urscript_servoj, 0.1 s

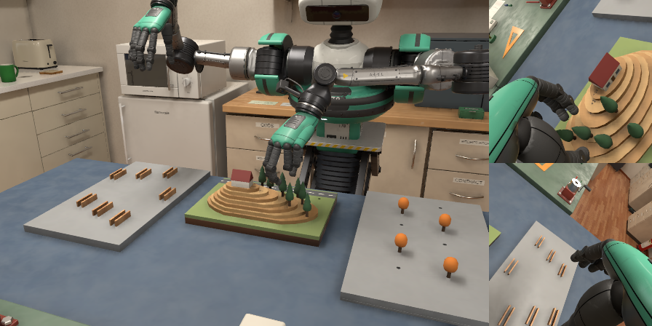R joints 119 86 -66 110 -89 96 -156, 431 -392 323, 0 0 -100, 100 0 0, 96, tips 15 -12 123, 21 106 124, 4 106 125, -13 107 122, -28 104 102. L joints 108 28 -95 101 68 -64 56, 542 -32 108, -1 -1 -100, -91 42 0, 42, tips 15 -19 124, 24 -75 125, 6 -75 125, -10 -41 65, -22 -40 58. Torso joints 202. Base. Camera 1365 198 453, -87 -34 -35, -36 93 -2
servoj([2.0784, 1.5054, -1.1479, 1.9252, -1.5567, 1.6785, -2.7295]) # right
rq_move(0) # right
set_thumb([0.015, -0.012, 0.123]) # right
set_index([0.021, 0.106, 0.124]) # right
set_middle([0.004, 0.106, 0.125]) # right
set_ring([-0.013, 0.107, 0.122]) # right
set_little([-0.028, 0.104, 0.102]) # right
servoj([1.8894, 0.4886, -1.6531, 1.7670, 1.1802, -1.1150, 0.9720]) # left
rq_move(144) # left
set_thumb([0.015, -0.019, 0.124]) # left
set_index([0.024, -0.075, 0.125]) # left
set_middle([0.006, -0.075, 0.125]) # left
set_ring([-0.010, -0.041, 0.065]) # left
set_little([-0.022, -0.040, 0.058]) # left
set_torso([0.202])
set_base([0.000, 0.000, 0.0000])

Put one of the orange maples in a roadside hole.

servoj([2.0838, 1.4995, -1.1432, 1.9226, -1.5566, 1.6865, -2.7271]) # right
servoj([1.9372, 0.5800, -1.6442, 1.8293, 1.2594, -1.1015, 0.8781]) # left
rq_move(145) # left
set_thumb([0.016, -0.019, 0.124]) # left
set_ring([-0.010, -0.041, 0.066]) # left
set_little([-0.022, -0.040, 0.059]) # left
set_torso([0.200])
